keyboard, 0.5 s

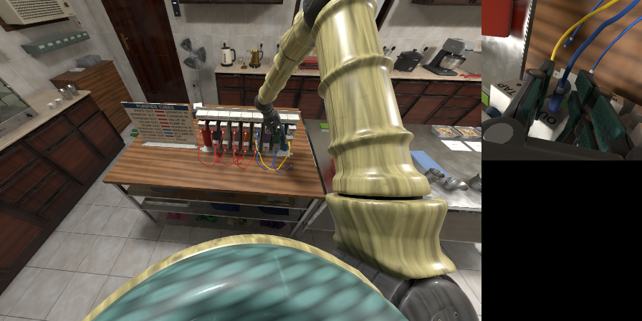R 226 592 735, 50 86 -4, -86 50 7, 30. Base. Head -17 48. Camera 827, 0 74 67, 100 0 0

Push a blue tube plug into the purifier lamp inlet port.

> d9 r42 s24 i1 e5 j7
